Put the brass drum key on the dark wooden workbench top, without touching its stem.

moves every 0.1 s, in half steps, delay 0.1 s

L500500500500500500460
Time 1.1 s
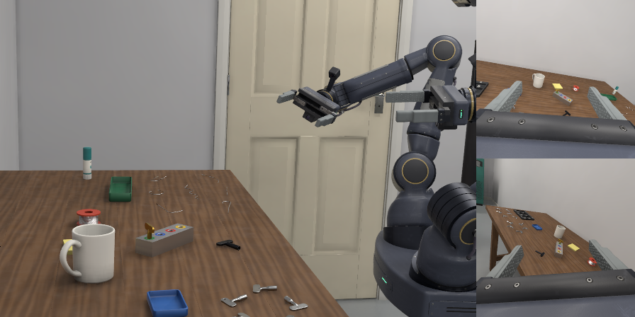C511 R538558710447507415421459546110e640522752 L571539596400507505504482598110e693557632

L484506502500500500460
L458514503500498498460
L430524507502496494466
L410530509502496494500
L400536513502494494500
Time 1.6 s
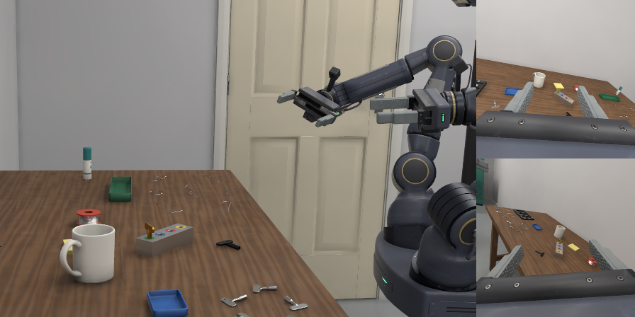C511 R538558710447507415421459546110e640522752 L558544597401510503501481598067e687549625

L400538513502492492500
L398540515502492492500
L400540515502492492500
L400544517502490492500
L404544517500490492500
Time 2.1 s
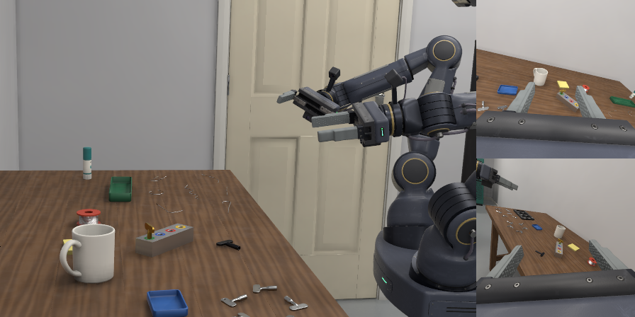C511 R538558710447507415421459546110e640522752 L531554601402518496492480598067e665531608

L406546521500490490500e382448465
L406550523502488490500e372452478
L410552523502488490500
L412554523502488488500
L412556523502488484500
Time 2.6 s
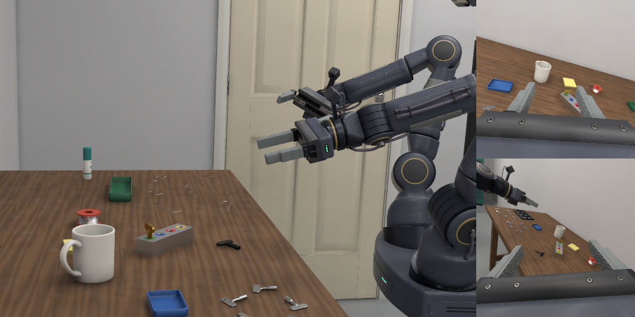C511 R538558710447507415421459546110e640522752 L506568607405528486480480596067e632521601

L410556525502488480500
L412556527502488474500
L414556531502488470500
L418556531502488468500
L424552531502490466500
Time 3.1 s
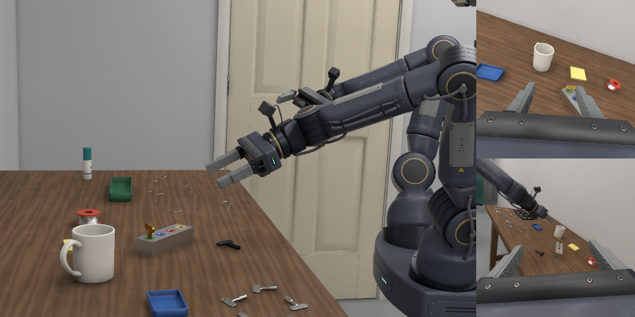C511 R538558710447507415421459546110e640522752 L482583614417550477465485592067e597524596

L430548529504492464500
L436544527504494464500
L440544523504494464500
L446542521506496464500
L450540519506498466500
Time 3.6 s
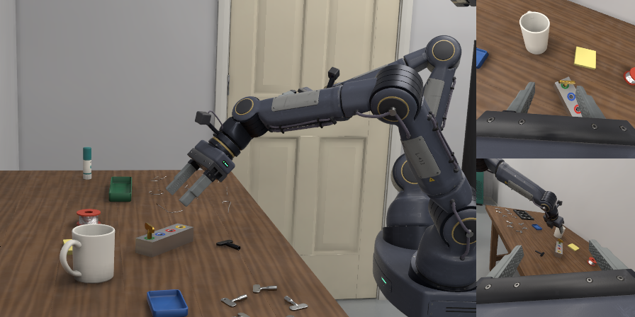C511 R538558710447507415421459546110e640522752 L465596621440576475456494590067e570537601

L456536515506498468500
L468526514506498474500
L476522510504500480500
L486512504502500490500
L496504502502500496500
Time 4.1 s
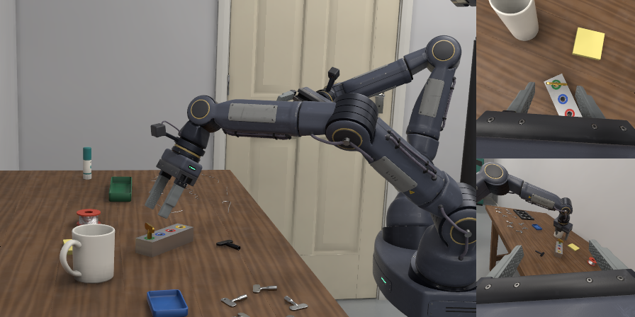C511 R538558710447507415421459546110e640522752 L456604624458588478455500589067e554550608

L500498500
hold
hold
L500506498500498502500
L496518498
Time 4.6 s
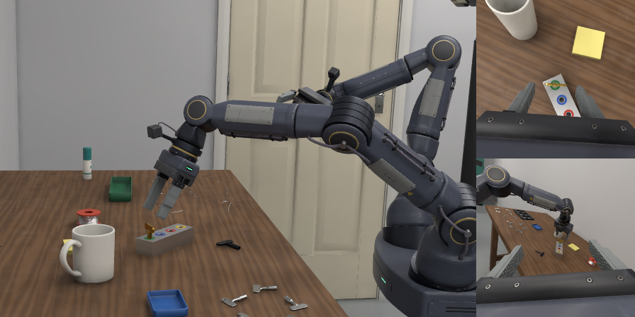C511 R538558710447507415421459546110e640522752 L456604624458588479454500589067e554551608

L492528496498496500500
L488532494
L488528492500498502500
L490524492
L494512494
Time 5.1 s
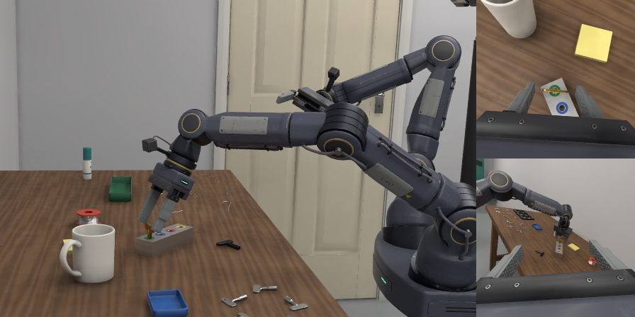C511 R538558710447507415421459546110e640522752 L453612622458588478452500588067e551554609

hold
hold
L504498500500500500497
hold
hold
L502500500500500500497
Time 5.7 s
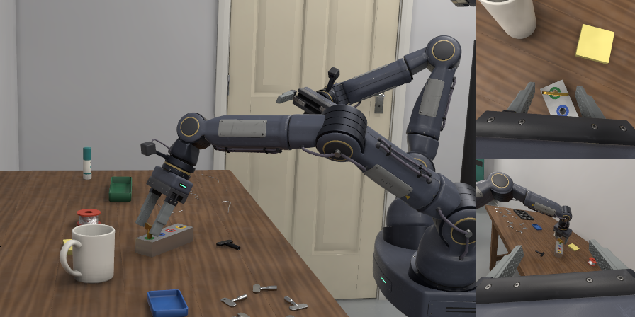C511 R538558710447507415421459546110e640522752 L453613622458588478452500588064e551555609

hold
L502498500500500500497
hold
L502498500500500500497
hold
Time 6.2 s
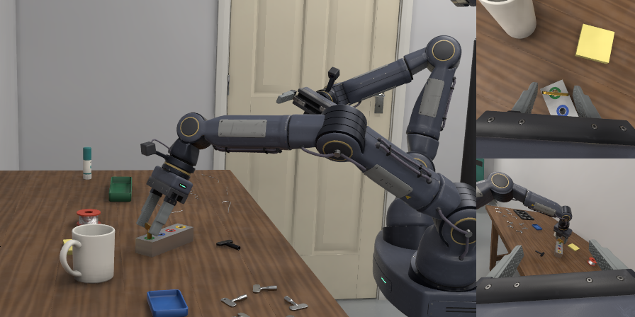C511 R538558710447507415421459546110e640522752 L453613622458588477452500588056e551555609

L502498500500500500497
hold
L502498500500500500497
hold
L502498498500500500497
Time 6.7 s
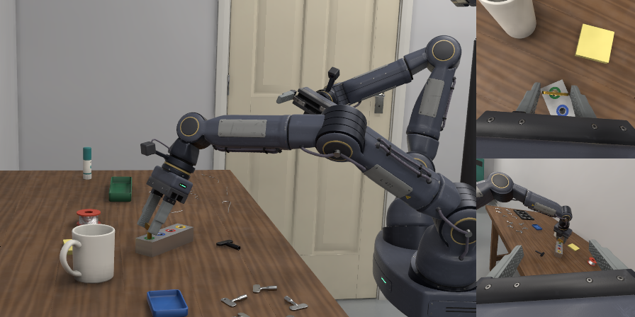C511 R538558710447507415421459546110e640522752 L453613622459588477452500588050e551555609

hold
L502498500500500500497
hold
L500500500500500500497
hold
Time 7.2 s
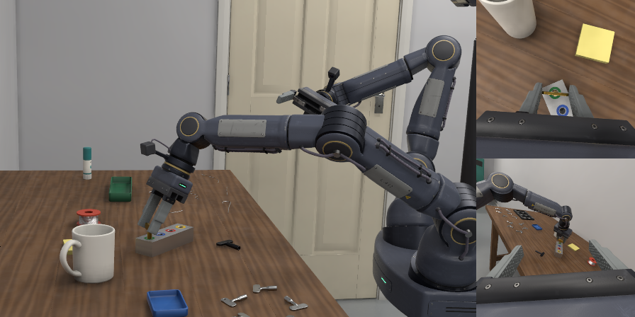C511 R538558710447507415421459546110e640522752 L453613622459588477452500588043e550555609

hold
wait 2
L502492500
L502482500
L502470500500500502500
L502464500
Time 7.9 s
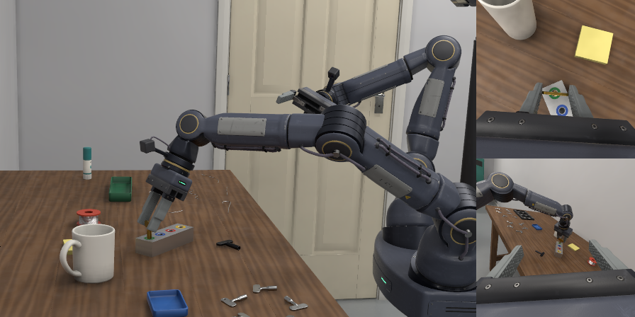C511 R538558710447507415421459546110e640522752 L452610622458588477452500588043e551554609

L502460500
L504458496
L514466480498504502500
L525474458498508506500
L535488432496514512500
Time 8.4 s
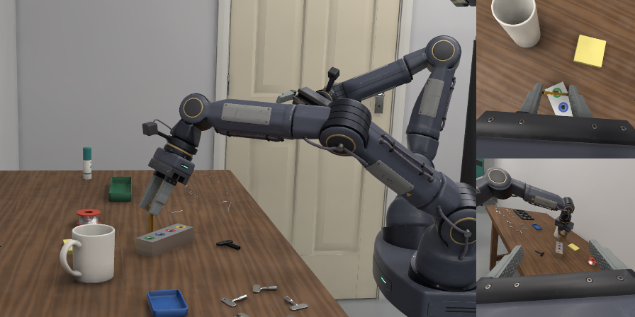C511 R538558710447507415421459546110e640522752 L455601618456587478455500589043e555550606

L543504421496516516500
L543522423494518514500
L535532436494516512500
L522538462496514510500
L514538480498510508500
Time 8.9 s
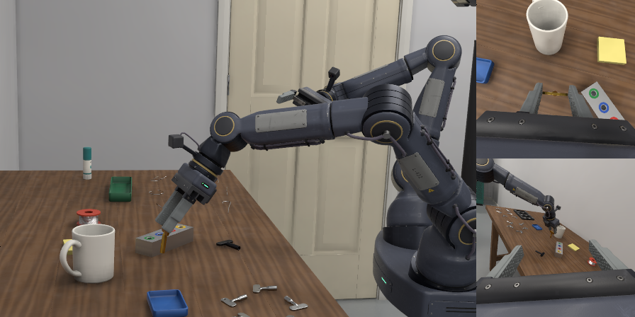C511 R538558710447507415421459546110e640522752 L464607601443580481468500595041e570542590

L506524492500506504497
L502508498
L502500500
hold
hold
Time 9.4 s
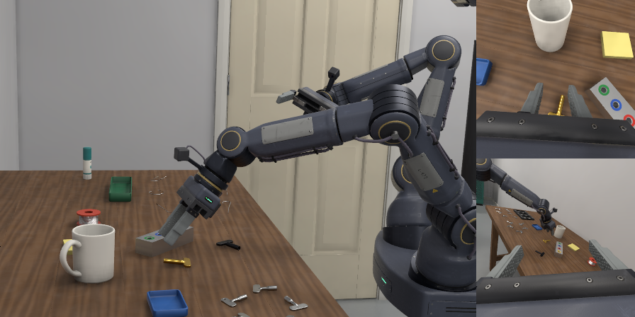C511 R538558710447507415421459546110e640522752 L464610600441579482471500596038e571542589

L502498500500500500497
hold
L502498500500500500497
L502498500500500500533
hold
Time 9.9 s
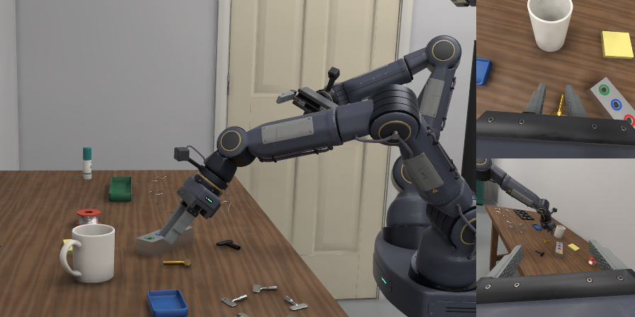C511 R538558710447507415421459546110e640522752 L464610600441579482471500596032e571542589

hold
hold
hold
hold
hold
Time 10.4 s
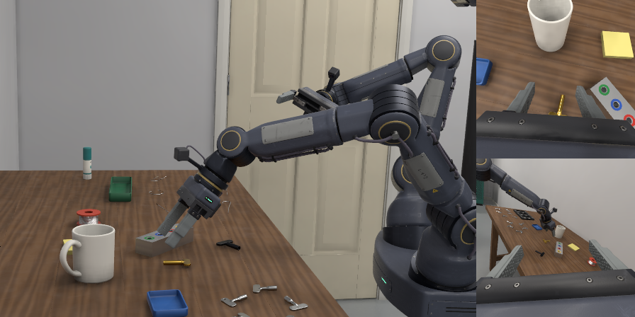C511 R538558710447507415421459546110e640522752 L464610600441579482471500596068e571542589

L506506504500502498500
L514516508502504494500
L524524514502510488500
L530526520504516480500
L532526522504518476500
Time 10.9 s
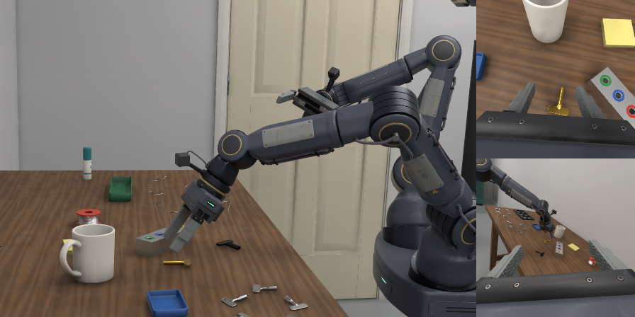C511 R538558710447507415421459546110e640522752 L468615603447584488478500597068e571544587

L532528520504520476500
L526530516504514482500
L516532510502508490500
L508528506
L504522502
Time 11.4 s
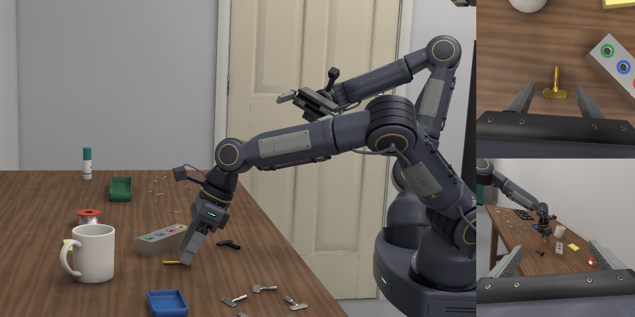C511 R538558710447507415421459546110e640522752 L473623606458591495488500599068e569547585

L504512500
hold
L502500500
L502500500500500500497
hold
hold
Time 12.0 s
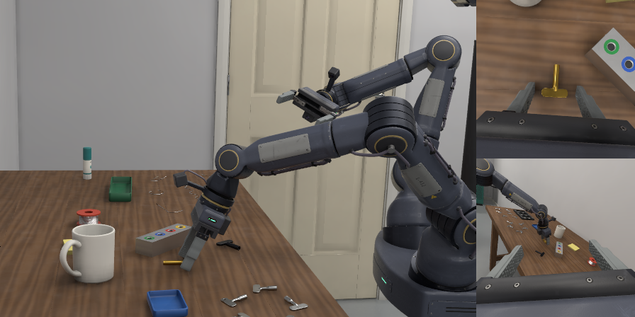C511 R538558710447507415421459546110e640522752 L474625606458590495488500599065e569547585

L502500500500500500497
hold
L502500500500500500497
hold
L502500500500500500497
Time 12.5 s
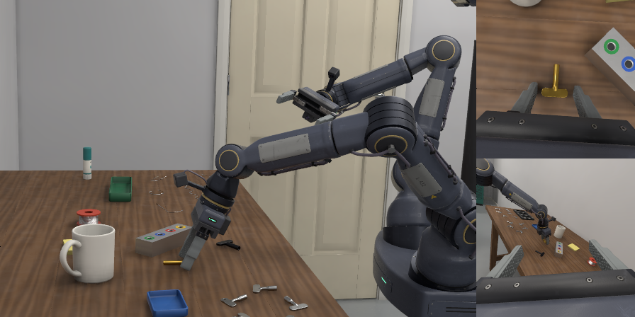C511 R538558710447507415421459546110e640522752 L474625607458590495488500599060e569547585

hold
L502500500500500500497
hold
L502500500500500500497
hold
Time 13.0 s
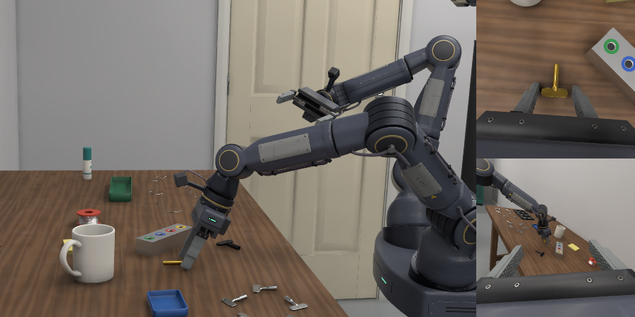C511 R538558710447507415421459546110e640522752 L474625607458590495488500599051e569547585

L500500500500500500497
hold
L500500500500500500497
hold
L502500500500500500497
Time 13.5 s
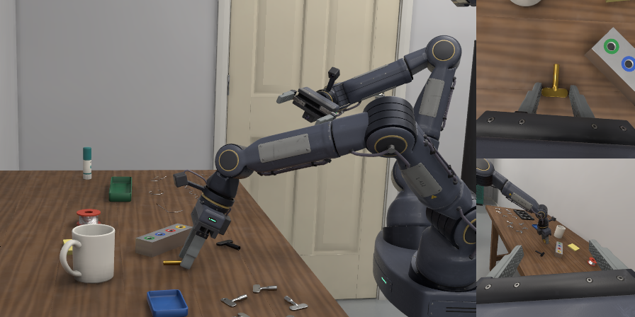C511 R538558710447507415421459546110e640522752 L474625607458591495488500599046e569547585

hold
L502500498500500500497
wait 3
L500500500
hold
hold
L502490498
L502478496
L502460490
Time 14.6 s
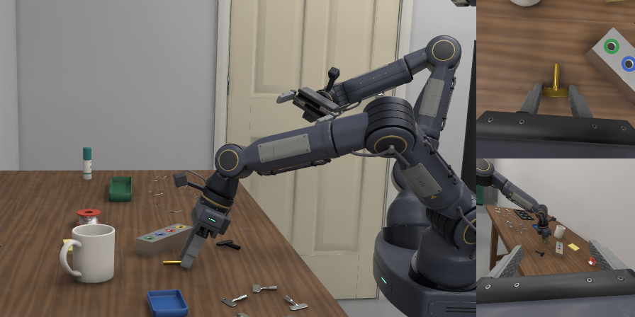C511 R538558710447507415421459546110e640522752 L474624606458591495488500599043e569547585

L504454480
L506478470
L508512464
L506532476
L504532488
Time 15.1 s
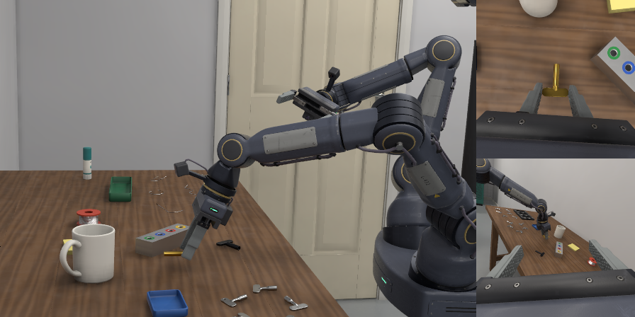C511 R538558710447507415421459546110e640522752 L475620600458591495488500599043e572546582

L502522498
L502514498
hold
hold
hold
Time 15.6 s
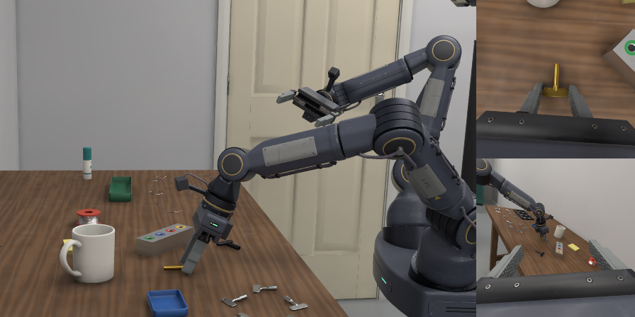C511 R538558710447507415421459546110e640522752 L475625599458591495488500599043e571547582

L502500500500500500519
hold
hold
hold
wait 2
L502490504
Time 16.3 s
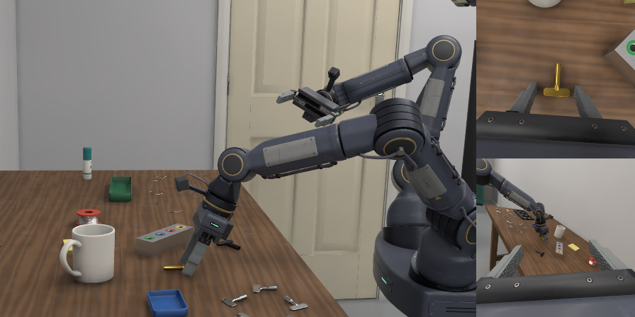C511 R538558710447507415421459546110e640522752 L475625598458591495488500599062e572547582

L504472504
L510444502500500500540
L520420502500500500540
L526410504500500500540
L530410504500500500540
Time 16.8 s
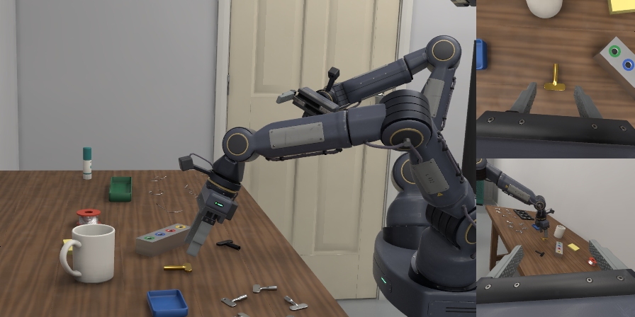C511 R538558710447507415421459546110e640522752 L478610599458591495488500599071e577542583

L528424504500500500539
L522446502
L514466500
hold
L502496500
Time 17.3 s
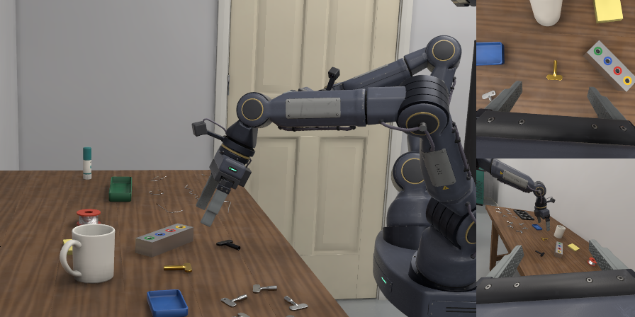C511 R538558710447507415421459546110e640522752 L483597600458591495488500599110e583537584

hold
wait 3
L504498500
hold
hold
hold
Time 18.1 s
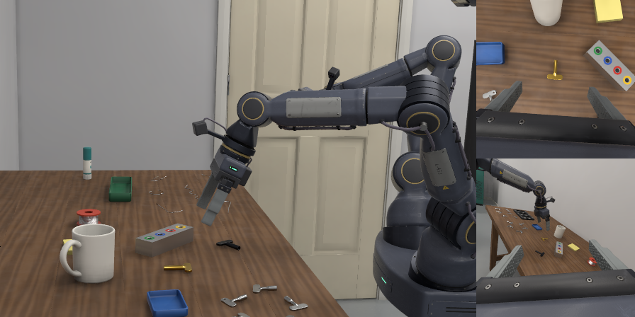C511 R538558710447507415421459546110e640522752 L483597600458591495488500599110e583537584

hold
hold
hold
hold
hold
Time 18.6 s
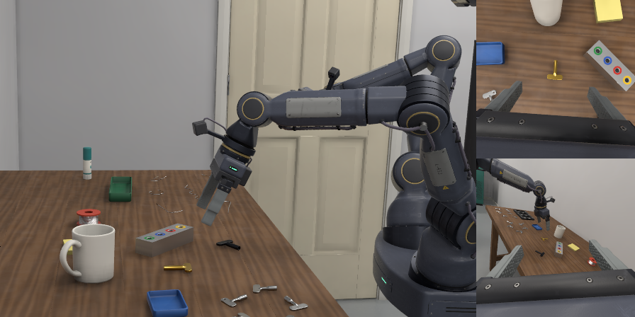C511 R538558710447507415421459546110e640522752 L483597600458591495488500599110e583537584

hold
hold
hold
hold
hold
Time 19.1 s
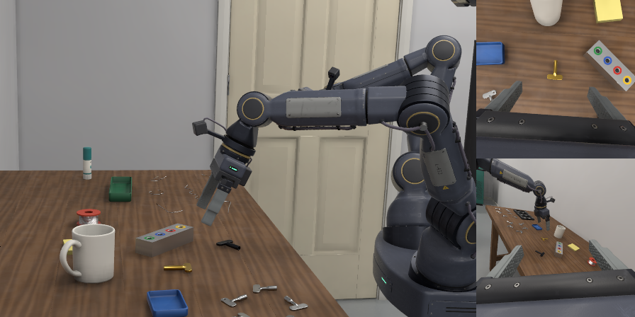C511 R538558710447507415421459546110e640522752 L483597600458591495488500599110e583537584

done
